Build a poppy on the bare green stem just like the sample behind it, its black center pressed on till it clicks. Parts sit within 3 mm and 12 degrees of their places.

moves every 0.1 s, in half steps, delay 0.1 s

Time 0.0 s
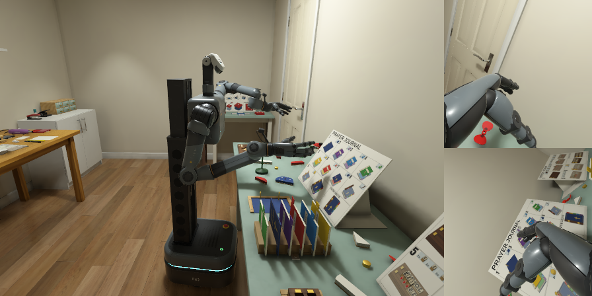C518 R592579518587483545547505412096t517487622i529606624m506607625r482607621e459624527 L605564647578542453443515419096t517513622i529394623m506393625r482393621e502532718

hold
B499500498
B497500491
B493500482
B490500472
R496498498 L498498498 B487500464
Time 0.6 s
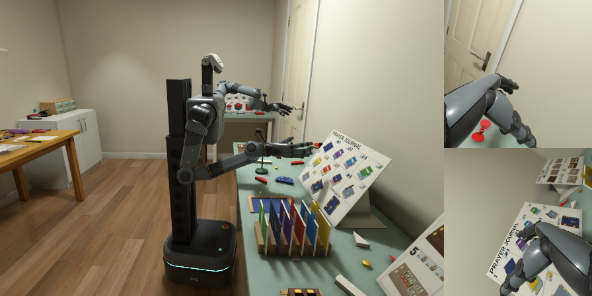C518 R586579513589483541543505410096t517487622i529606624m506607625r482607621e453624527 L605564641575542449439515422096t517513622i529394623m506393625r482393621e504532717

B484501456
R498500498 L500500498 B481501449
B478501443
B476501437
L498498500 B474502431
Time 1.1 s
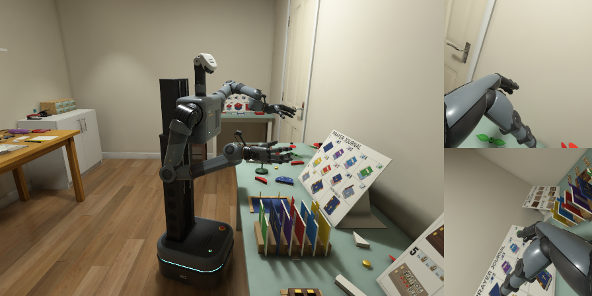C518 R556579494596483523524505403096t517487622i529606624m506607625r482607621e429624534 L601564616564542435425515436096t517513622i529394623m506393625r482393621e517531709

R498500500 B472502426
B471502423
B470502421
B469503418
L500500500 B469503418
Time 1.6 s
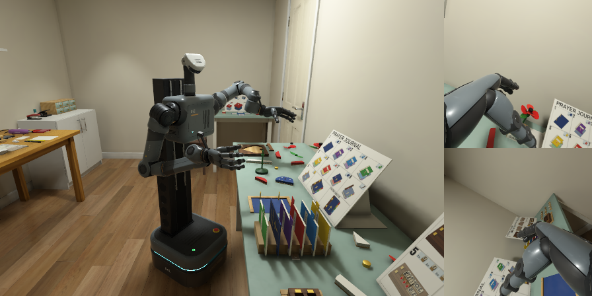C518 R506579477598483494495505400096t517487622i529606624m506607625r482607621e397624552 L585564580542542419409515460096t517513622i529394623m506393625r482393621e533531694

B469503419
B469502422
B470502423
B471502424
B473502427
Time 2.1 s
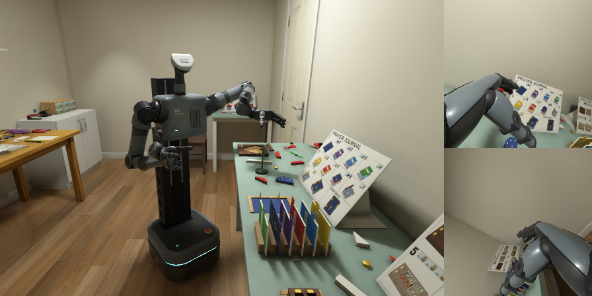C518 R453579475592483465465505406096t517487622i529606623m506607625r482607621e371624580 L559564551516542411402515489096t517513622i529394623m506393625r482393621e543531675

B474502433
B477502439
B479502446
L502500502 B482501453
R502500498 B484501460
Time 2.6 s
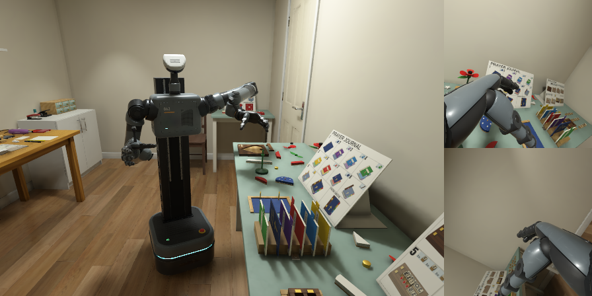C518 R412579486581483444444505417096t517487622i529606623m506607625r482607621e358624605 L532564534495542409402515513096t517513622i529394623m506393625r482393621e547531659

B488501468
R502500500 B491501475
B494501484
R504500498 L504502500 B497501492
hold
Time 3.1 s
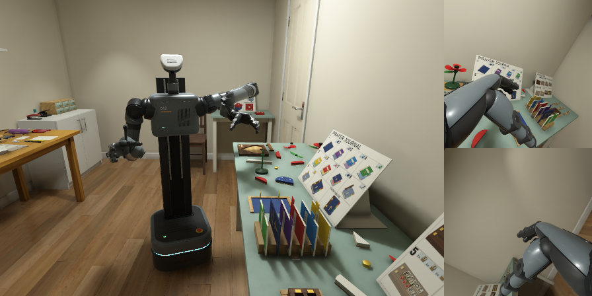C518 R401579490577483439439505421096t517487622i529606623m506607625r482607621e355624615 L525564530488542410403515519096t517513622i529394623m506393625r482393621e547531654

hold
hold
hold
hold
hold
B500500500
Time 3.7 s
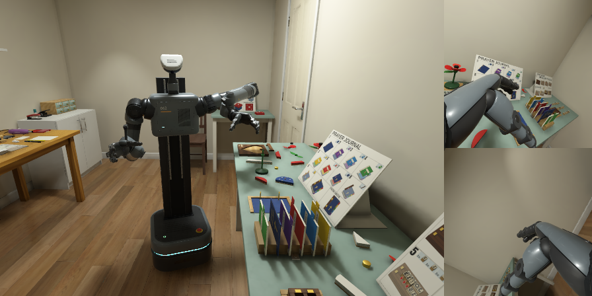C518 R402579490577483439439505421096t517487622i529606623m506607625r482607621e355624615 L525564530488542410403515519096t517513622i529394623m506393625r482393621e547532654

Lm500504500
Lm500524498r501516502
Lm500550481r504543493
Li500501500m500554457r505561466
Lm500533458r503546449
Lm500512475r501521460
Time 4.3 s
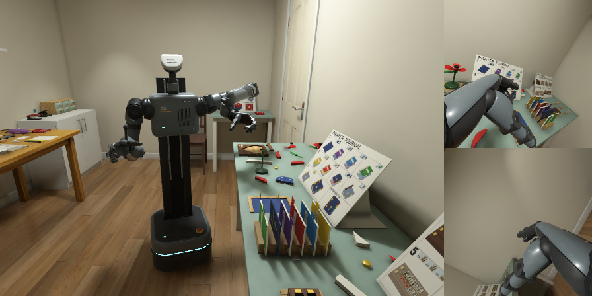C518 R402579490577483439439505421096t517487622i529606623m506607625r482607621e355624615 L525564530488542410403515519072t517513622i529395624m506453586r487457589e547532654

hold
Lm500501495r500501493
L500498500t500499500i499504501r500499495
L500482500t500493502i499512502m500500497
L502462502t500488502i499516499
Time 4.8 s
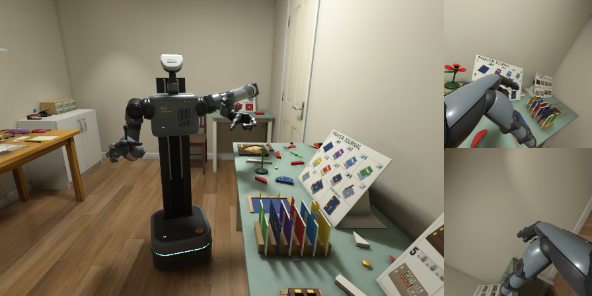C518 R402579490577483439439505421096t517487622i529606623m506607625r482607621e355624615 L525563530489542410403515519067t517511622i528400625m506456575r487460567e547532654

L513440515502496498500t500486502i499513496e502530530
L528424532504494496500t500490500i499511489
L543432549508490495500i499511486
L560452564510486495500t500499498i499510489
L567468573510482495500t500499496i499510495
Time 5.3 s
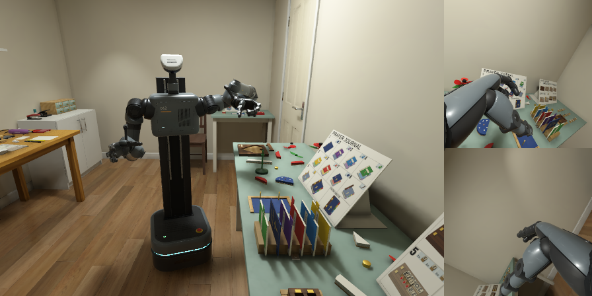C518 R402579490577483439439505421096t517487622i529606623m506607625r482607621e355624615 L535547541497547412402517512040t517496624i527423610m506456575r487459567e545543667

L569480577510482495500t500493490i500505499
L569486577512482497500t500488485i499505500e474562552
L571490575514480499500t500490487
L571492575514480501500t500491493
L571496575514480503500t500494499i500501500
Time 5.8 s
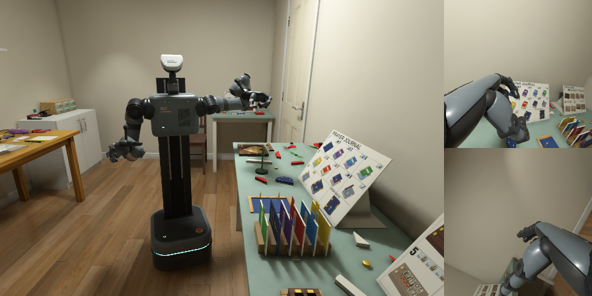C518 R402579490577483439439505421096t517487622i529606623m506607625r482607621e355624615 L554543562513557419402519497023t517483608i526431609m506456575r487459567e538558681

L571498577514480505500t500495498i499507497m500500498r500500498
L573500577516480505500t500498499i500500499m500501500r500501500e481534517
L573502575518480505500t500498499i500501500m500501500e485526511
L571504573518480507500t500498500i500496501m500500501r500500501
L571506575517478509500i500498501e489504511
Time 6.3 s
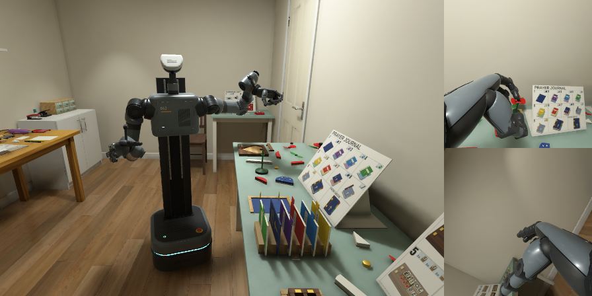C518 R402579490577483439439505421096t517487622i529606623m506607625r482607621e355624615 L574544584523569431403515482016t517477607i526433608m506457575r487460567e532565687

L571506577517478511500e498512500
L573508575519480511500e500506500
L573514573521480514500
L571520573521480514500
L569522571521480514500
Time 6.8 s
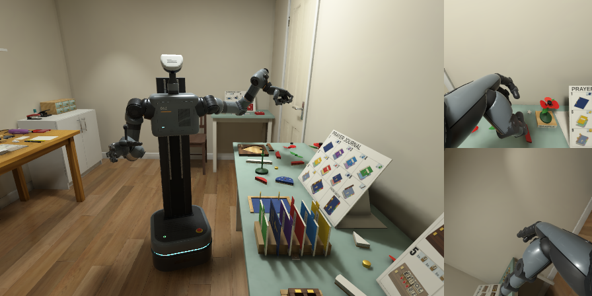C518 R402579490577483439439505421096t517487622i529606623m506607625r482607621e355624615 L594548605525583450406508466016t517476607i526431609m506456575r487460567e531564688

L571528571523480516500
L569536569523482518500e511492491
L566546565523482516500e511500489
L562556560523484516500e506492494
L554568554521486516500e504490496
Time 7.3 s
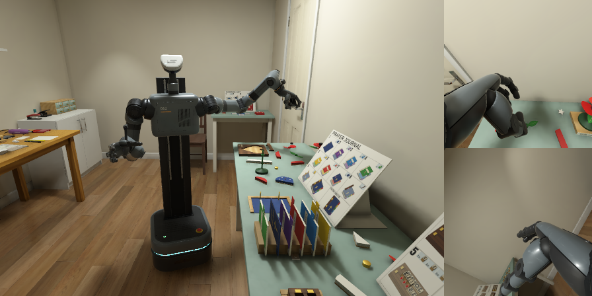C518 R402579490577483439439505421096t517487622i529606623m506607625r482607621e355624615 L612560624517594472413502452016t517476607i526431609m506456575r487460567e533561686

L547578547517488513500e502496498
L538590537515490509500
L528598528512494507500
L521602521508496507500
L513604515506496504500
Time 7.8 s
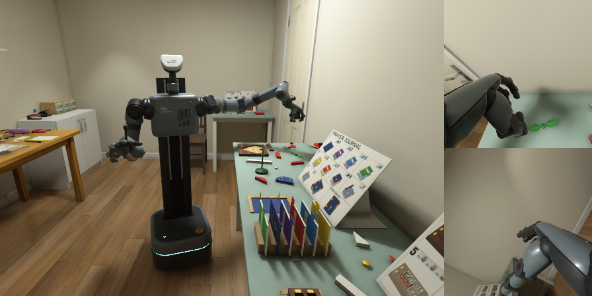C518 R402579490577483439439505421096t517487622i529606623m506607625r482607621e355624615 L621585634509598485416500445016t517476607i526431609m506456575r487460567e532562687

L507606509
L504606504e488532505
L500606502e488540501
L500604500
L500582500
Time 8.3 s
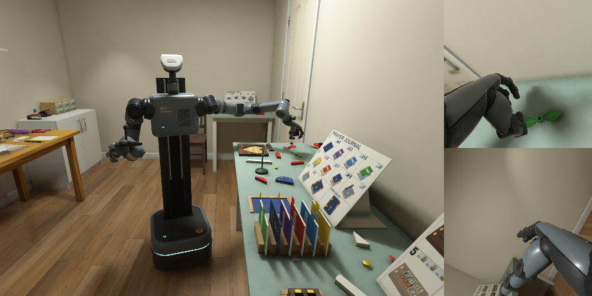C518 R402579490577483439439505421096t517487622i529606623m506607625r482607621e355624615 L623614636509599487417500444016t517476607i526431609m506456575r487460567e530570687

L498554500
L498526500
hold
hold
hold
hold
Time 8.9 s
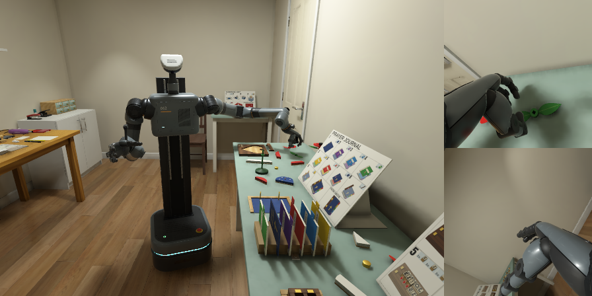C518 R402579490577483439439505421096t517487622i529606623m506607625r482607621e355624615 L623621635509599487417500444016t517476607i526431609m506456575r487460567e529572687

L504518494500498500500
L509540489502496500500
L511550485502494500500
L511548485e512522477
L507542490500498500500
L500534496
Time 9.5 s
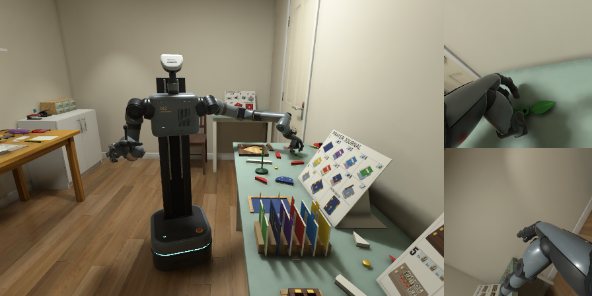C518 R402579490577483439439505421096t517487622i529606623m506607625r482607621e355624615 L625632632509599488419500441016t517476607i526431609m506456575r487460567e532577682

L498524500
L498516500
hold
Lt500501502
hold
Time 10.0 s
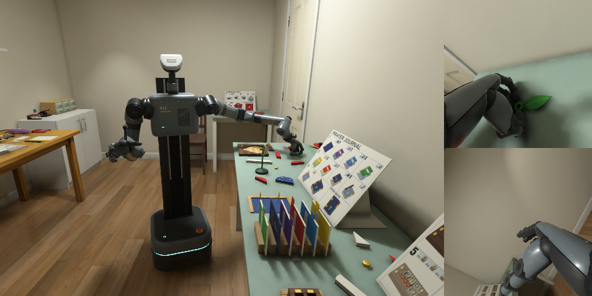C518 R401579490577483439439505421096t517487622i529606623m506607625r482607621e355624615 L625635632509599487419500441015t518475607i526431608m506456575r487460567e532577682

Li500500501
Lt500499502i500502501
L500512500t500496501i500504500
L500510500i500505500
L502510500i500505501
Li500504501
Lt500498501i500505500
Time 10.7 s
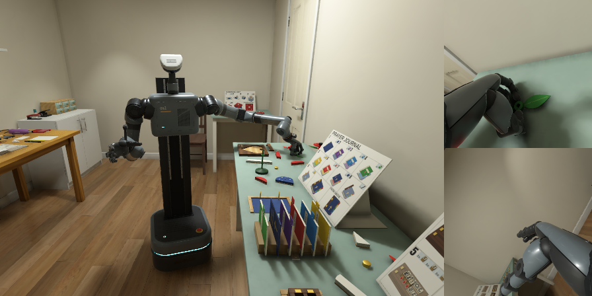C518 R401579490577483439439505421096t517487622i529606623m506607625r482607621e355624615 L625635632509599487419500441010t517473607i525437609m506456575r487460567e532577682

Lt500497501i500505500
Lt500499501i500500501
Lt500499500i500501499m500500499r500500499
Lt501497499i500503498m500500497r500500497
Lt501495498i500505497
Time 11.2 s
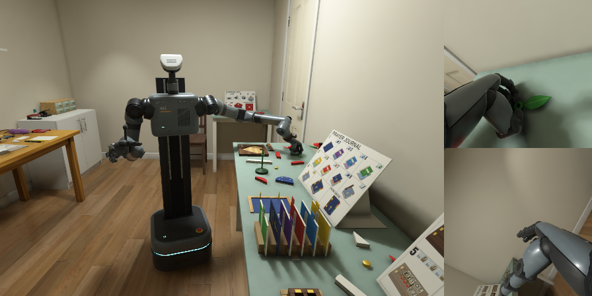C518 R401579490577483439439505421096t517487622i529606623m506607625r482607621e355624615 L625635632509599487419500441007t517471607i525440609m506456574r487460566e532577682

Lm500500497r500500497
Lt500495499i499506498m500500497r500500497
L500506502m500500497r500500497
L500488500m500500497r500500497
L496466498500498500500
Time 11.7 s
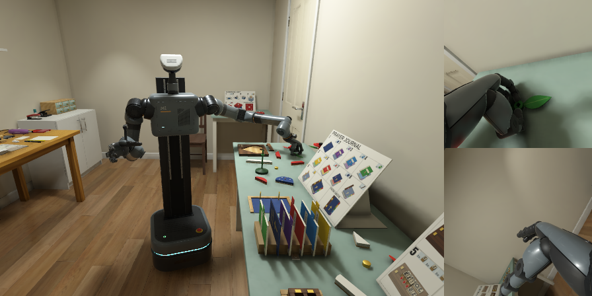C518 R401579490577483439439505421096t517487622i529606623m506607625r482607621e355624615 L625635632509599488419500441005t517470606i525440609m506456569r487460561e532577682

L479438486498496494500t501497499m500500497r500500497
L458424477495494488500t502499500i500503499m500500497e482486527
L438432466493492481500r500499499e476498526
L427446459493490481500t501498499m500499499
L421458452495490484500i500504498m500499499r500498499
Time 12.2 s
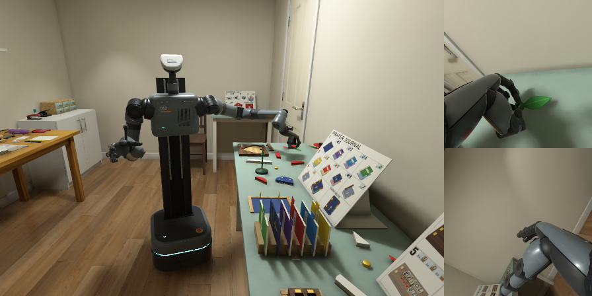C518 R401579490577483439439505421096t517487622i529606623m506607625r482607621e355624615 L615619626520597485423506437006t518471607i525440609m506456565r487459558e528574688

L421464450495490486500t500496498i499505497
L417468450493490487500m500500499e500506496
L417470450493488489500t501495498i499506497r500500499e509504491
L417472450494488494500m500500499e525480482
L417472448496490496500t502494498i500507497e540454473
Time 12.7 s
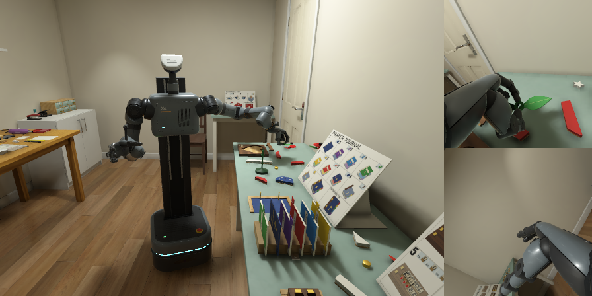C518 R401579490577483439439505421096t517487622i529606623m506607625r482607621e355624615 L594610612534592481431511429006t517470607i525440609m506455564r486457557e530572687

L417474448498490500500e551436461
L417474448498488502500e556426446
L417474448498488506500e555420434
L418474446499488508500e552420421
L417476448501488510500e544420413
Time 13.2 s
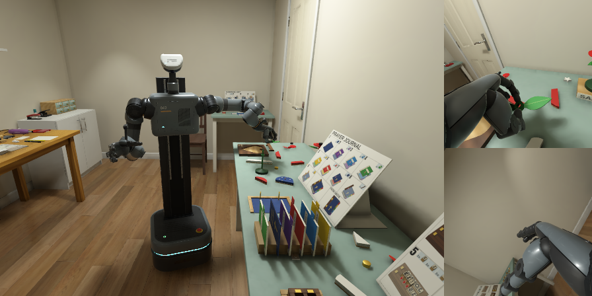C518 R402579490577483439439505421096t517487622i529606623m506607625r482607621e355624615 L571603598536592482438509422006t517470607i525441609m506455564r486458557e544553672

L420474446501490514500e533416408
L419476448503488518500e521414405
L419478448505488520500e505408400
L420482446504488522500e489404401
L423490449506488525500
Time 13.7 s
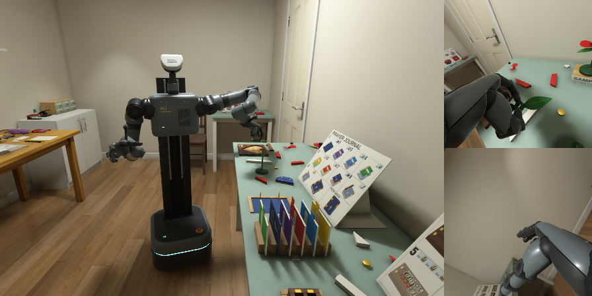C518 R402579490577483439439505421096t517487622i529606623m506607625r482607621e355624615 L549597584525596488446503416006t517470607i525441609m506455564r486458557e547529646

L449502462505492520500
L473516480501496512500
L490514493
Lt502495498i500506497
Lt502497499i500504498
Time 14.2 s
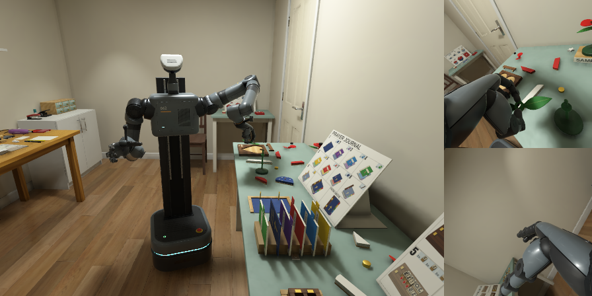C518 R402579490577483439439505421096t517487622i529606623m506607625r482607621e355624615 L539598578514599491450500413006t517470607i525441609m506455564r486458557e544521636

Lt501498500m500500501r500500501
L502500498m500500502r500500502
L511500487500492502500m500500503
L522500473500484502500t501497499i500503499r500501502
L535502460500478500500
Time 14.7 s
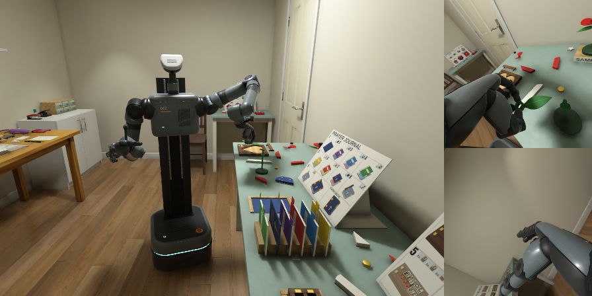C518 R402579490577483439439505421096t517487622i529606623m506607625r482607621e355624615 L541598575513599492456499410006t517471608i525441609m506455566r487458559e543519633

L544502451500474500500t501496498i500504498
L548504445500470500500t501495498i500505498m500500499r500500499
L546506449498472502500m500500498r500499498
L535506462498480502500t501494498i499506497
L522506475498486500500m500500498
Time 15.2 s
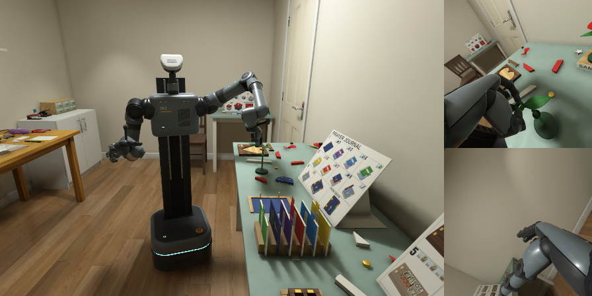C518 R401579490577483439439505421096t517487622i529606623m506607625r482607621e355624615 L552599563514599495477499403006t517471607i525441609m506455565r487458558e539516617

L509504489t502493498i500507497r500499499
hold
L500500500
Lt501496499i499504498
Lm500500501r500501501
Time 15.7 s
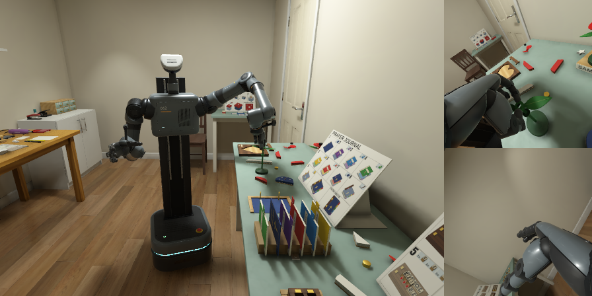C518 R401579490577483439439505421096t517487622i529606623m506607625r482607621e355624615 L554600560514599495482498402006t517470608i525441609m506455564r486457557e538517615

L500500502500502500500m500500502r500501502
L500502502498504498500
L500506502m500500502
L500510502
L500512502
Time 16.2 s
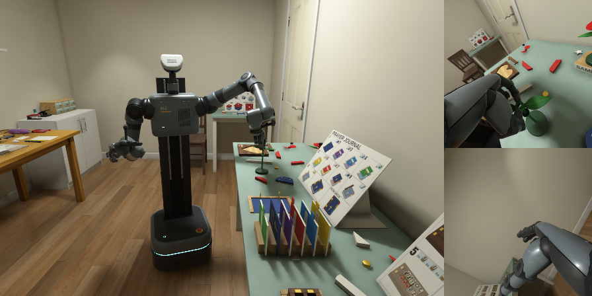C518 R401579490577483439439505421096t517487622i529606623m506607625r482607621e355624615 L554601561515599494480497402006t517471608i525441609m506455566r487458559e538517616

L500512500
L500510500
L500510500
L500512502
L502514502r500501501
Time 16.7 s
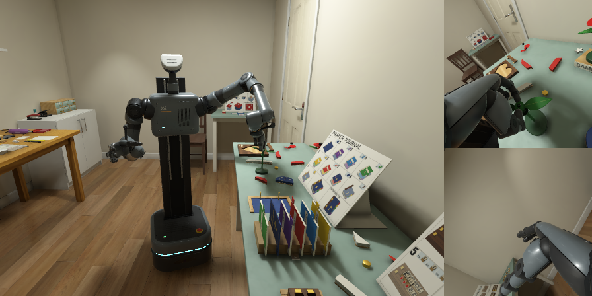C518 R401579490577483439439505421096t517487622i529606623m506607625r482607621e355624615 L554604561515599494480497402006t517471608i525441609m506455567r487458559e538517615

L502512500
L500510500
L500512500
L502512502
L502512502
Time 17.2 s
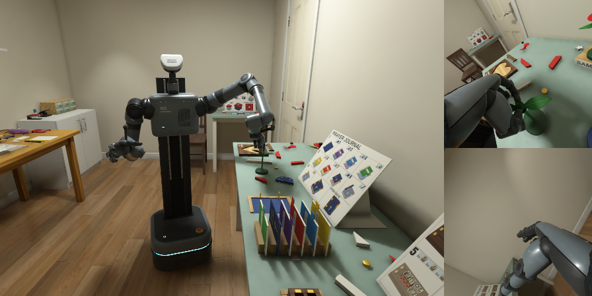C518 R401579490577483439439505421096t517487622i529606623m506607625r482607621e355624615 L554607561515599494480497402006t517471608i525441609m506455567r487459560e538518613

L500510500
L500504500
Lt502495498
Lt502496498r500499499
hold
Lt501498499i500502499r500501500
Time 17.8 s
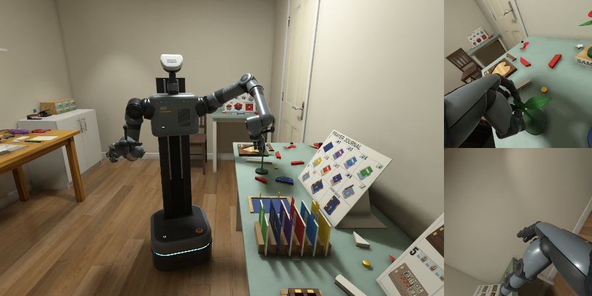C518 R401579490577483439439505421096t517487622i529606623m506607625r482607621e355624615 L554609561515599494480497402006t516471608i525441610m506455567r487459560e538518613

Lt499500500i500501500r500501501
Lt500501500i500499500
Lt500502500i500498500
Lt500503500i500497500
Lt500503500i500497500
Lt501507501i501492500m500501503r500500502
Lt501506500m500501505r500501505
Lt501502500m500500506r500501505
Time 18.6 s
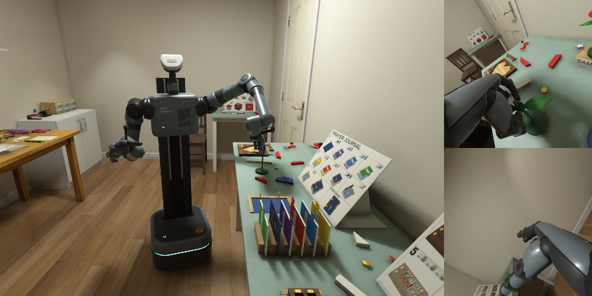C518 R402579490577483439439505421096t517487622i529606623m506607625r482607621e355624615 L554609561515599494480497402016t517478608i526434610m506456568r487459561e538518613

Lt500498499m500500505r500500504
Lt500497500r500500502
Li500500499
Lm500500501r500500501
hold
L500488500e505502508
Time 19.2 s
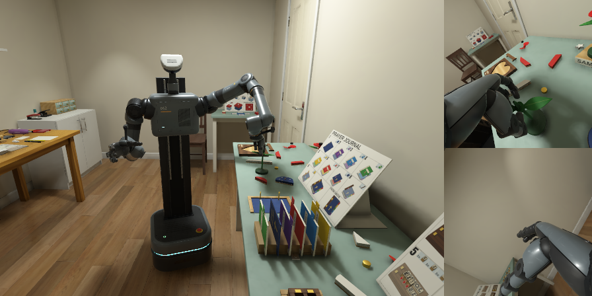C518 R402579490577483439439505421096t517487622i529606623m506607625r482607621e355624615 L554609561515599494480497402016t517476608i526431609m506456575r487460566e538518613

L500468500
L500442500
L502416502
L504402506
L507400513500498498500
